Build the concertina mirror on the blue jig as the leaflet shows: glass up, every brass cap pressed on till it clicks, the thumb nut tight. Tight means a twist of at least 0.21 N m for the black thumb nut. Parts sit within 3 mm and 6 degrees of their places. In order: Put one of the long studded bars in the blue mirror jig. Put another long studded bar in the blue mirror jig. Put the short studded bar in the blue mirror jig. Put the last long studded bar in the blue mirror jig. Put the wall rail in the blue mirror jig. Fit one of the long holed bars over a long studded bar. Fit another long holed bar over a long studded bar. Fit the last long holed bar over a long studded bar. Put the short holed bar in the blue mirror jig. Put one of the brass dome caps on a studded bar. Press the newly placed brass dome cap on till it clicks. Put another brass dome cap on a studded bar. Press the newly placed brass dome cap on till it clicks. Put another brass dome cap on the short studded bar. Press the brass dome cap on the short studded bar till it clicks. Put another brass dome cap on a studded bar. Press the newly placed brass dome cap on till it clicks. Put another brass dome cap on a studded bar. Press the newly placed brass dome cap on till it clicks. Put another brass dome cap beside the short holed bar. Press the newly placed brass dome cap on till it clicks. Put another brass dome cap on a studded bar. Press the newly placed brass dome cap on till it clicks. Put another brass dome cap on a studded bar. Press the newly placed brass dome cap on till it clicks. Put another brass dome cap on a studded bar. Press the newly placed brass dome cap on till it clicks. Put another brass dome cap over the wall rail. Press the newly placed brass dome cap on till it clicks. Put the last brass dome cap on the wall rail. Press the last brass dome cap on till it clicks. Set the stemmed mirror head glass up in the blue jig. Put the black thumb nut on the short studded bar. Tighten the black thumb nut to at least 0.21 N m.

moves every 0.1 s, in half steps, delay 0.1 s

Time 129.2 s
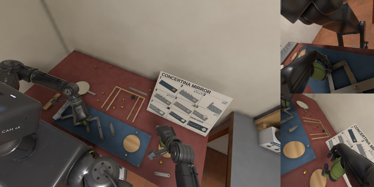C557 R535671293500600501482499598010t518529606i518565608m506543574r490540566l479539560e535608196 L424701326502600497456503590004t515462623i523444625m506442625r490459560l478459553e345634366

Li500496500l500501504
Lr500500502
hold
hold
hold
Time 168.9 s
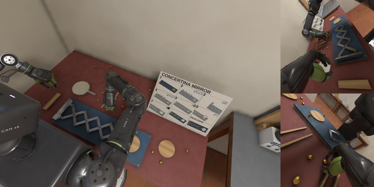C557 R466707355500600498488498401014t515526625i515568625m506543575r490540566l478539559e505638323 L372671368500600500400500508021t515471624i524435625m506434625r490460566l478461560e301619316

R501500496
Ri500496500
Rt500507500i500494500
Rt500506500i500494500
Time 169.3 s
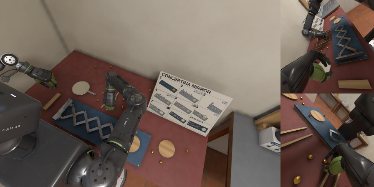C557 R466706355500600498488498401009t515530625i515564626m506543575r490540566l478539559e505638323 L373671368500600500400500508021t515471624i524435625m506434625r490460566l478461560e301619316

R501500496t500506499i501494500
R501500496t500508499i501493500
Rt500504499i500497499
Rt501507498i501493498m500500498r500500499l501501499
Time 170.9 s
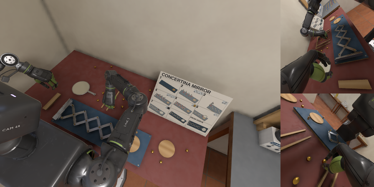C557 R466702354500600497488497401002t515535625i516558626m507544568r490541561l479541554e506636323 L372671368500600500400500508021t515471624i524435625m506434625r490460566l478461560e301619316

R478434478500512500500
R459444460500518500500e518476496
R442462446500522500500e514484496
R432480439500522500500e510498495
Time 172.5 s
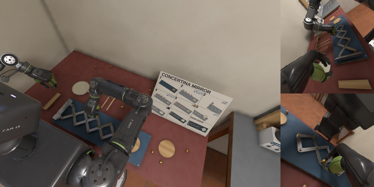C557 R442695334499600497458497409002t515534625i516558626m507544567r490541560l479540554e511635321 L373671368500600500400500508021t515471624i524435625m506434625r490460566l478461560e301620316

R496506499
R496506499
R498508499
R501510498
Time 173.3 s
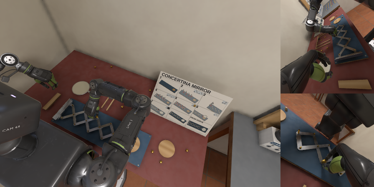C557 R442699334499600497458497409001t515534625i516558626m507544567r490541560l479540554e510638321 L372671368500600500400500508021t515471624i524435625m506434625r490460566l478461560e301620316

hold
hold
R501500498
hold
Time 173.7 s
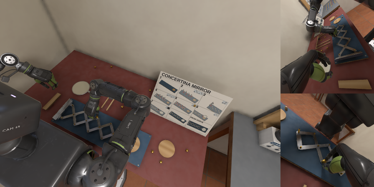C557 R442700335499600497458497409001t515534625i516558626m507544567r490541560l479540554e510638321 L373671368500600500400500508021t515471624i524435625m506434625r490460566l478461560e301620316

Rt502506498i501495499m500500501
Rt501504499i500497499
Rt500501500i500499500m500500499
Rt499497500i500502499m500500499
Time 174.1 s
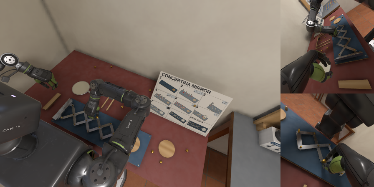C557 R442700335499600497458497409001t516535625i516558626m507544567r490541560l479540554e510638321 L373671368500600500400500508021t515471624i524435625m506434625r490460566l478461560e301620316

Rt499496500i499504500
Rt499493500i499507500m500500502r500500501l500500501
Rt500495499i499505500m500500505r500499503l500499502
Rt500498500r500499504l500499504
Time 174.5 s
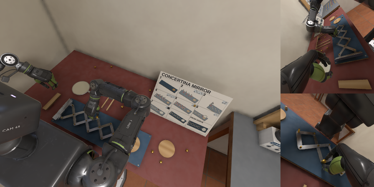C557 R441700335499600497458497409009t515529625i515563626m507544568r490541561l478540555e510638321 L372671368500600500400500508021t515471624i524435625m506434625r490460566l478461560e301620316

Rm499500505r500499504
Rt500501500m499500502r500500502
Rm500500502r500500502l501500502
R501494498i500499500m500500502
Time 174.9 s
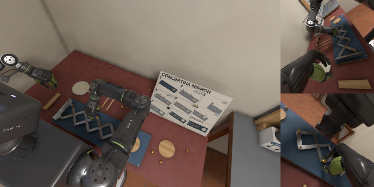C557 R441700335499600497458497409011t515529625i515565625m506544573r490540565l478539559e510638321 L372671368500600500400500508021t515471624i524435625m506434625r490460566l478461560e301620316

R503486499
R505480504
R511480512e499484504
R513486517e496484505
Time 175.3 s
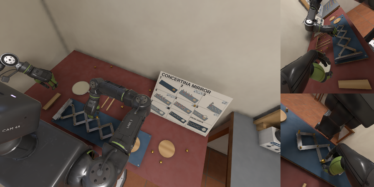C557 R442697336499600497458497409010t515529625i515564625m506543574r490540566l479539560e510637321 L372671368500600500400500508021t515471624i524435625m506434625r490460566l478461560e301620316

R511496517
R508502509
R504502501
R503502499
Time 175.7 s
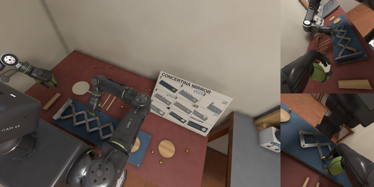C557 R444696339499600497458497409010t515529625i515564625m506543574r490540566l479539560e510635322 L373671368500600500400500508021t515471624i524435625m506434625r490460566l478461560e301619316

R503506499
R501510498
R501516498
R503518499
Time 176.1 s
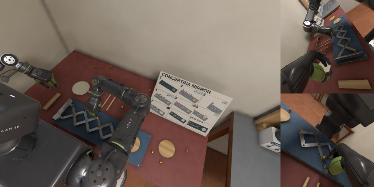C557 R444697339499600497458497409010t515529625i515563625m506543574r490540566l479539560e510636322 L372671368500600500400500508021t515471624i524435625m506434625r490460566l478461560e301619316

hold
Ri499502501
hold
Ri499503501
R504512499
R504500499i499504502
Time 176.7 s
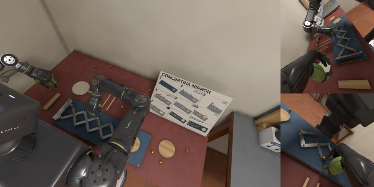C557 R444697339498600496458496409009t515529625i515563625m506543574r490540566l479539560e509636322 L372671368500600500400500508021t515471624i524435625m506434625r490460566l478461560e301619316

R504486501503504499500t500497500i499508502
R501470504503512499500i499508501
R496460518503520499500i500503500
R489462538500526500500i500499499
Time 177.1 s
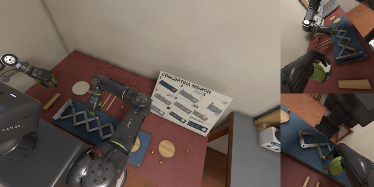C557 R444694340499600497455497411014t515527625i515569627m506544575r490540566l479539560e511635321 L373671368500600500400500508021t515471624i524435625m506434625r490460566l478461560e301619316

R484472560500532500500e479484512
R480484576502536501500i500498499e470488515
R481498580502538501500e460498518
R479510580500538500500e455504514
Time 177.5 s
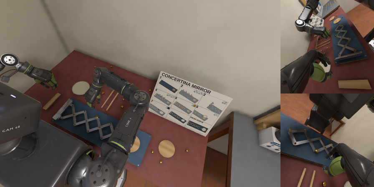C557 R441689352499600498436497424015t515526625i515568626m506544575r490540566l479539560e507632324 L372671368500600500400500508021t515471624i524435625m506434625r490460566l478461560e301619316

R481522568502536501500
R488536549502530501500
R494542530502524501500
R498540512502520501500
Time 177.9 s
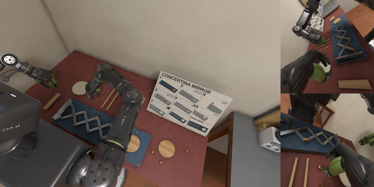C557 R437693367498600498418497443015t515526625i515568625m506544575r490540566l479539560e499634326 L372671368500600500400500508021t515471624i524435625m506434625r490460566l478461560e301620316

R500530500502512501500
R501514496502506501500
hold
hold
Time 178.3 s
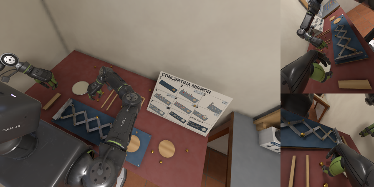C557 R436700369497600499413497451015t515526625i515568625m506544575r490540566l479539560e499639325 L373671368500600500400500508021t515471624i524435625m506434625r490460566l478461560e301620316

R501498498
hold
R501504498
R503518499
R503526499
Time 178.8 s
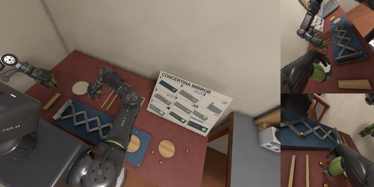C557 R436700369497600499413497451015t515526625i515568625m506544575r490540566l479539560e499639325 L372671368500600500400500508021t515471624i524435625m506434625r490460566l478461560e301619316

R501528498
R501522498
R501516496500500500500
R501510496
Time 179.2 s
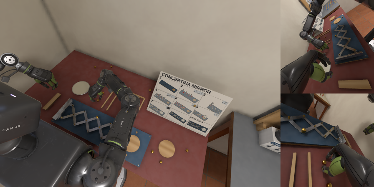C557 R436706369497600499413497451015t515526625i515568625m506544575r490540566l479539560e497642325 L372671368500600500400500508021t515471624i524435625m506434625r490460566l478461560e301620316

hold
hold
R501504496
R501502496t500505500i500495500
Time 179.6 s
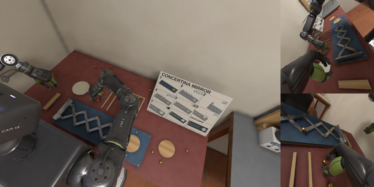C557 R436707369498600499413498451015t515526624i515568625m506544575r490540566l479539560e496642325 L373671368500600500400500508021t515471624i524435625m506434625r490460566l478461560e301619316

R501500496
Rt500505500
Rt500506500i500495500
R499500496t500505500i500495500
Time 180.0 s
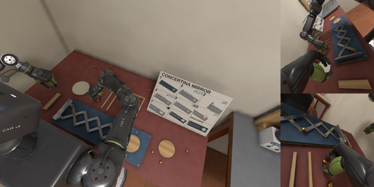C557 R437707369498600499413498451009t515529625i515563625m506544574r490540566l479539560e496642325 L373671368500600500400500508021t515471624i524435625m506434625r490460566l478461560e301620316

Rt500506500i500495500
R499500496t500507499i501495500
Rt500507499i500498500
Rt501505498i501496498m500500499
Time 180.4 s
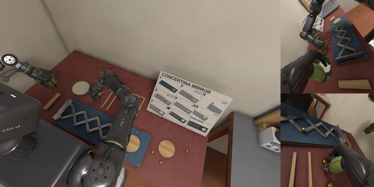C557 R436707369498600499413497451004t515533625i516559626m506544574r490540566l479539560e496642325 L372671368500600500400500508021t515471624i524435625m506434625r490460566l478461560e301620316

Rt501509497i501491497m500500497r500500498l500500498
Rt501510497i502490497r500500497l501500497
Rm500500497
R501498496m500500497r500500497l501501497
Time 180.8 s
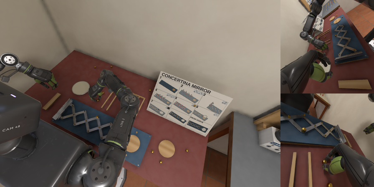C557 R436707369497600499413497451003t515533625i516558626m506544572r490540564l479539558e496642325 L372671368500600500400500508021t515471624i524435625m506434625r490460566l478461560e301620316

Rm500500497r500500497
Rt501508498i500493498m500500497l500500498
R501494498t501505499i500496499m500500497r500500497l500500498
R501488496m500500497r500501498l500501498
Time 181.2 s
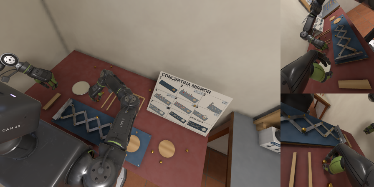C557 R436707369497600499413497451003t515533625i516558626m506544568r490540561l479539555e496643324 L372671368500600500400500508021t515471624i524435625m506434625r490460566l478461560e301620316

R501476496i501495498m500500499l500501499
R501464496r500501500
R498450493500502500500
R491436482500508500500
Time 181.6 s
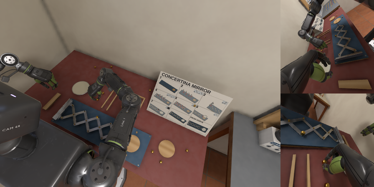C557 R436701369497600499413497451003t515533625i516558626m506544567r490541559l478540554e498641325 L373671368500600500400500508021t515471624i524435625m506434625r490460566l478461560e301620316

R480436466500516500500e537468496
R468448447500520500500e541468493
R456466432500522500500e535478491
R450486424497522501500e529488489
